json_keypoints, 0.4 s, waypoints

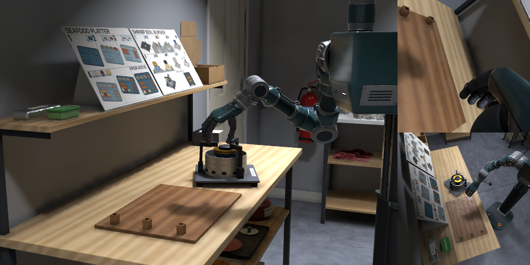R 419 -292 1041, 16 -23 -96, 96 28 10, 59, tips 15 10 124, 21 84 126, 4 84 126, -13 85 122, -27 87 109. Base. Camera 590 1384 1390, -6 -98 -19, -100 6 0
{"arm": {"points": [399.6, -263.6, 1155.7, 381.4, -302.4, 1036.9, 457.0, -280.6, 1044.4], "thumb": [14.7, 9.8, 124.2], "index": [21.3, 83.8, 125.6], "middle": [3.8, 83.9, 125.5], "ring": [-12.5, 84.6, 121.7], "little": [-27.2, 87.3, 108.7]}, "base": [0.0, 0.0, 0.000]}

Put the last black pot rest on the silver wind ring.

{"done": true}
